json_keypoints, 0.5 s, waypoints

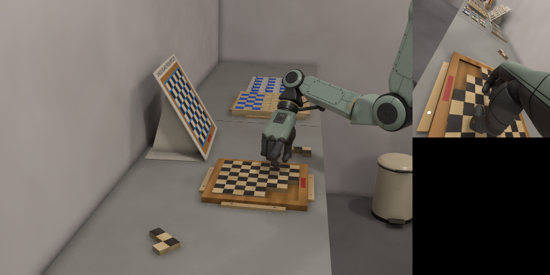R 456 68 54, -1 4 -100, -14 99 4, 19, tips 23 30 129, 23 83 131, 8 52 89, -14 49 80. Base. Camera -308 1290 660, 62 -71 -34, -76 -66 0
{"arm": {"points": [456.8, 62.8, 174.3, 458.6, 48.5, 53.6, 453.3, 87.0, 55.2], "thumb": [22.6, 29.9, 129.1], "index": [23.0, 83.4, 130.6], "middle": [8.0, 52.5, 89.2], "ring": [-13.6, 48.6, 79.7]}, "base": [0.0, 0.0, 0.000]}

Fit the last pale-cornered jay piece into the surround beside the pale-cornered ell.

{"arm": {"points": [480.5, -63.8, 173.3, 473.6, -77.9, 52.8, 490.7, -42.9, 54.0], "thumb": [22.7, 29.4, 129.2], "index": [23.0, 83.4, 130.5], "middle": [8.0, 52.7, 88.8], "ring": [-13.6, 48.5, 79.8]}, "base": [0.2, 0.0, 0.000]}
